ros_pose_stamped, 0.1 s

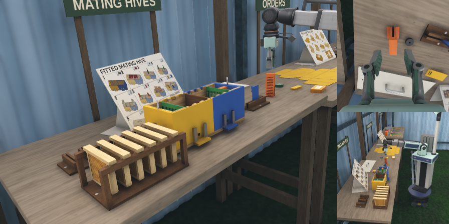R 438 -453 157, 0 0 -100, 69 72 0, 44. Camera 1206 748 408, -19 -93 -31, -97 23 -10
pose: {position: {x: 0.4384, y: -0.4533, z: 0.1569}, orientation: {x: -0.372, y: -0.928, z: 0.000, w: 0.001}}
gripper: {position: 0.0438}

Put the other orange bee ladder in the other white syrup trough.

pose: {position: {x: 0.4387, y: -0.4536, z: 0.1535}, orientation: {x: -0.374, y: -0.927, z: 0.001, w: 0.002}}
